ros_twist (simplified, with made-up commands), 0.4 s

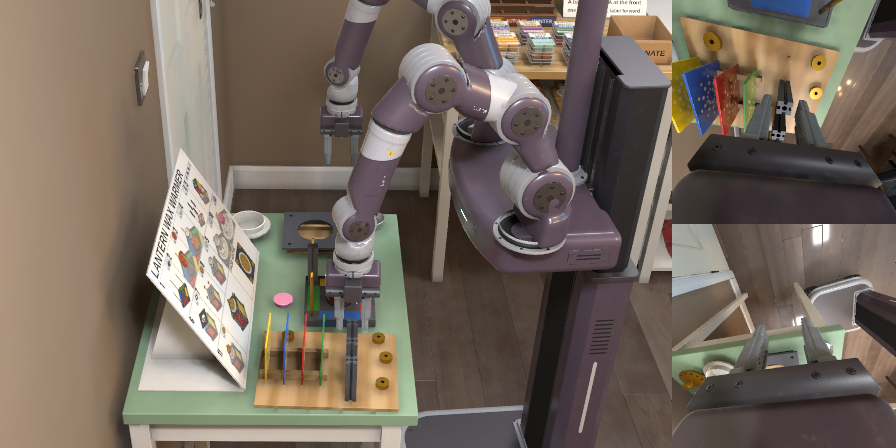R 346 -347 104, 0 0 -100, -100 9 0, 48. L 382 235 103, -1 0 -100, -99 12 1, 34. Base. Camera 552 1551 1213, -9 -82 -56, -100 9 1

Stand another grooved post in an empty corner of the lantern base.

right_twist: {linear: {x: 0.000, y: 0.000, z: 0.000}, angular: {x: 0.00, y: 0.00, z: 0.00}}
right_gripper: {position: 0.048}
left_twist: {linear: {x: -0.001, y: 0.000, z: -0.025}, angular: {x: 0.00, y: 0.00, z: 0.00}}
left_gripper: {position: 0.034}
cmd_vel: {linear: {x: 0.000, y: 0.000}, angular: {z: 0.000}}
